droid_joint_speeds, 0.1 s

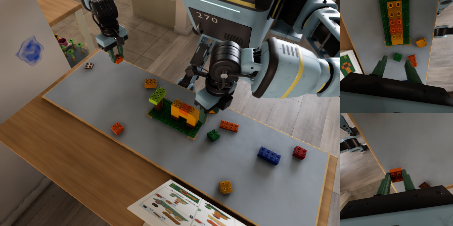R joints 134 71 -106 130 88 -83 -20, 403 -310 66, -1 0 -100, 98 -19 -1, 30. L joints 131 38 -90 108 94 -91 -38, 502 155 128, 1 -1 -100, -95 31 -1, 48. Torso joints 267. Base. Camera 877 240 660, -49 -29 -82, -53 85 1

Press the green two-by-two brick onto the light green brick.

[0.00, 0.00, 0.00, 0.01, 0.00, 0.00, 0.01, 1.00, -0.26, 0.24, -0.13, 0.06, -0.32, 0.17, -0.50, 0.56, 0.000, 0.000, 0.000, 0.00]
